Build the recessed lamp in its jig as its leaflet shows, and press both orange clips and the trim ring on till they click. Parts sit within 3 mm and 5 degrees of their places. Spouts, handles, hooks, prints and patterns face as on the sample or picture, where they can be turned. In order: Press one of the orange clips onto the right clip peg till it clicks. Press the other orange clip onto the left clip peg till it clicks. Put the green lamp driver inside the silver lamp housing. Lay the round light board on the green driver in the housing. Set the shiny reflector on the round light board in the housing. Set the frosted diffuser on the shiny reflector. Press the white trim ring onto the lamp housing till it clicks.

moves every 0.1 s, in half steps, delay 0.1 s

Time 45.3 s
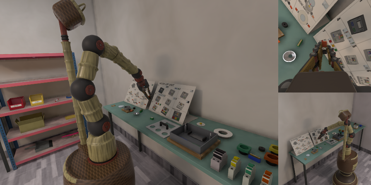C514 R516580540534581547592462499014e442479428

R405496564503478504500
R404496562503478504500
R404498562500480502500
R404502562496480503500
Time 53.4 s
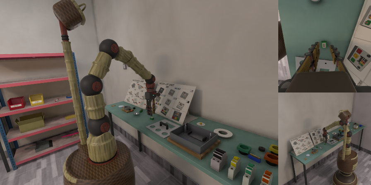C514 R520608508500600500573500568035e458483443

R499526496
R500522498
R497518496500500500480
R500508498
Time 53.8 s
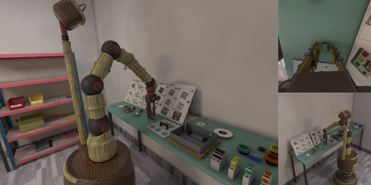C514 R520614507500600500574500568035e460484445

R500502498
hold
hold
hold
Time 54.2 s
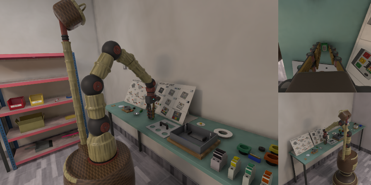C514 R520615507500600500574500568021e461485445

hold
R500480498502500498500
R498460500505502495500
R491432508514502489500
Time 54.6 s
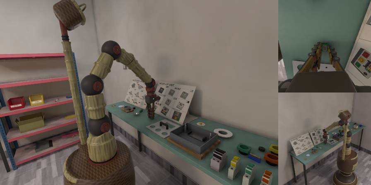C514 R520612508501600501574498567020e459483443

R483418518523504483500
R469414537531504480500
R454424554535504479500
R441442571537504482500
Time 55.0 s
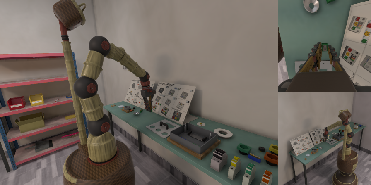C514 R514596515515597520574475563020e445479430

R434458578538504486500
R431472583539504492500
R429480583536502497500
R426488582525502505500
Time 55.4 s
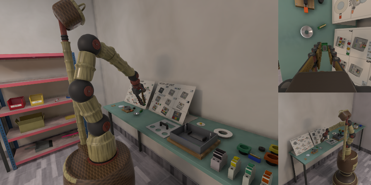C514 R500589532524587543573455551020e438479422

R426494582511500514500
R425500584491500524500
R424504582475500529500
R424510580463500532500
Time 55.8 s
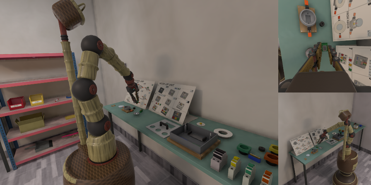C514 R485589549512591540579467552020e442479434

R424514578459500530500
R425524576456500527500
R430534571456500523500
R445544554461500518500
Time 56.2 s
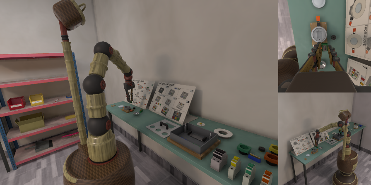C514 R470594565495599511582498557020e448486463

R462548536468500512500
R481538516477500509500
R491526504487500505500
R498510498495500503500
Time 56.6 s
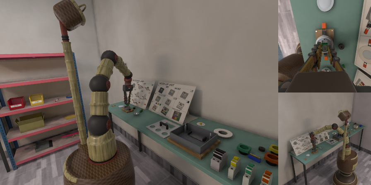C514 R465602570489599493582514555020e451495479

hold
hold
R500498498
hold
R500502498502498500500
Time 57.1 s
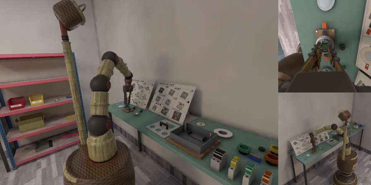C514 R465603570488599492582515555020e451495480

R502506500
R500508498500498500500
R500508498500498500500
R499508496
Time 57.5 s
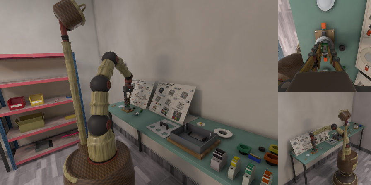C514 R465605570488599492581515556020e451496481

R499506496
R497506496
R497506496
R497508496
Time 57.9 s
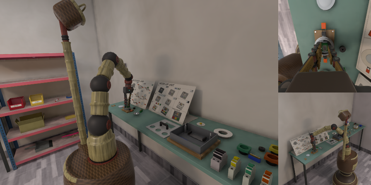C514 R465607570488599492581514557020e451496481

R499508496
R499508494
R499508494
R500496498
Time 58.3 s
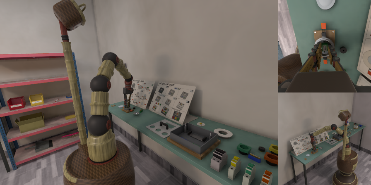C514 R465608570488599493581514557020e451496482

hold
R500496498
hold
hold
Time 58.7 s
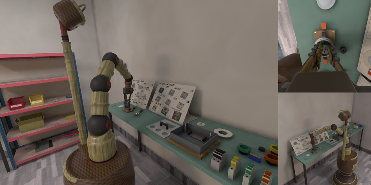C514 R465609570488599492581514557020e451497482

hold
hold
R501494496
R501492494
R499496494
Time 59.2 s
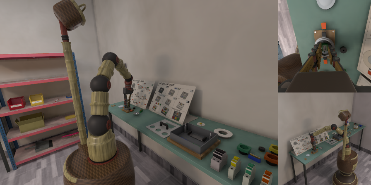C514 R465608570488599492581514557020e451496481

R497502496
R497508496
R500508498
R499506496
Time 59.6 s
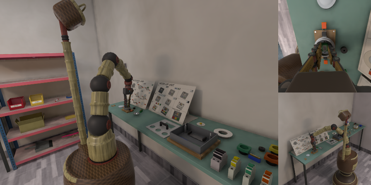C514 R465610570488599492581514557020e451497482

R499504496
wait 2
R500496498
hold
R500496498500500498510
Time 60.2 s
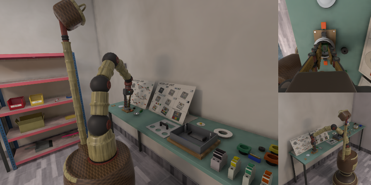C514 R465611569488599492581514557020e451497482

R500496498500500498505
R500494498
hold
hold
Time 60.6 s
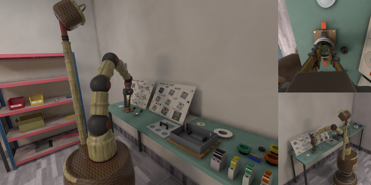C514 R465611570489599492581514557022e451497482

hold
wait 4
R499496496
hold
hold
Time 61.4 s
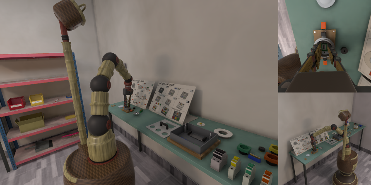C514 R465610570489599492581514557025e451497482

R499496496500500502490
hold
hold
hold
hold
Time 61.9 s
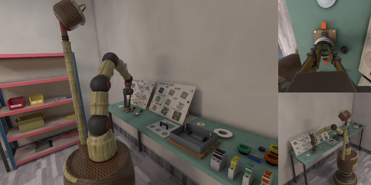C514 R465610569488599492581514557025e451497482

hold
hold
hold
R500492498
R502480498
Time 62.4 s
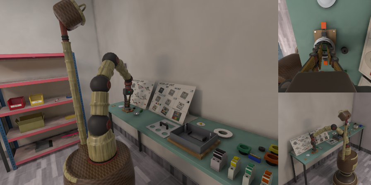C514 R465610569488599492581514557015e451497482

R504466499502502500500
R505456497505504497500
R510452490511510496515
R523446473521520494500
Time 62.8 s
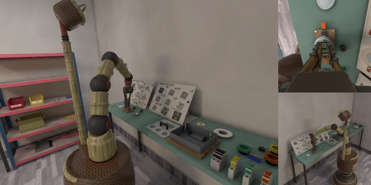C514 R466604569489599495582512556015e450493477

R542444455531532492500
R559448435538538488500
R569458425540540488500
R572468421540540488500
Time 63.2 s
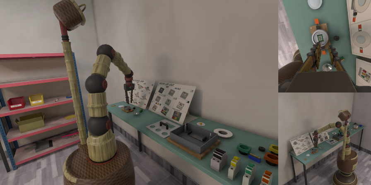C514 R475594560497598519593496537030e447482451

R574476422538540488500
R576480420535540489500
R577484417527540493500
R577486417520538496500
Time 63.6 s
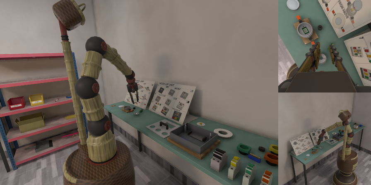C514 R490590544513589543598483506030e441479428

R577490417512538498500
R577492415506538501500
R577494415505538503500
R577494415503536504500
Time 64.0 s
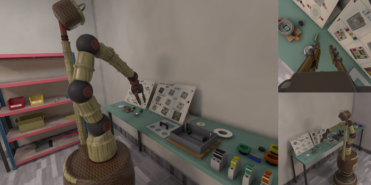C514 R506588527525585546596484479030e436479419

R577496415501536504500
R577498414499538504500
R577498414501538504500
R579496415501538504500
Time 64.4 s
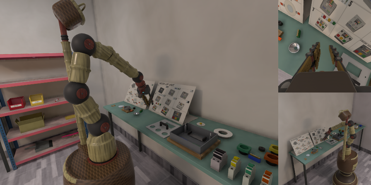C514 R521588510533585541588488455030e433479417

R579496415501538504500
R581498417501538504500
R581498417502536502500
R584498418502536502500
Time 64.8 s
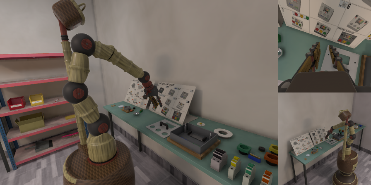C514 R537588493540586533574492433030e434479418

R584498418503538504500
R584498420505538503500
R587498424505538503500
R589498425505536503500
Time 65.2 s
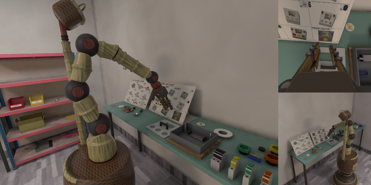C514 R554588477545585526555496417030e440479421

R592498431505536505500
R595498434504536507500
R599498444502536512500
R604498459503536518500
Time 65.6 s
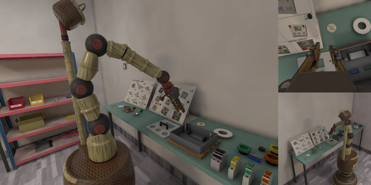C514 R572588464546587518533502406030e454480425

R606500479503536526500
R602502512502536532500
R592512541501536535500
R578532554499536535500
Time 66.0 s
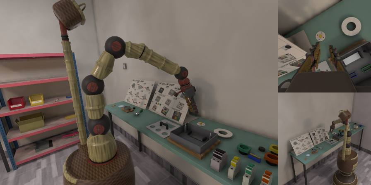C514 R593589462531594510507508401030e481486432

R565550548497536535500
R543564534496532531500
R524566520495528527500
R505554507496522519500
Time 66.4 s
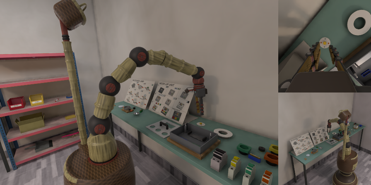C514 R606600471509600502481504402030e505501440

R498536502496514513500
R496516501499506504500
hold
hold
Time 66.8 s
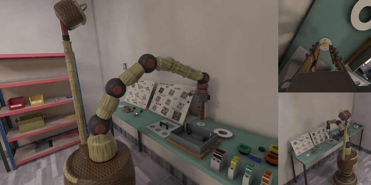C514 R606607471500600500472500404030e509505442

R498496500500500500500
hold
hold
hold
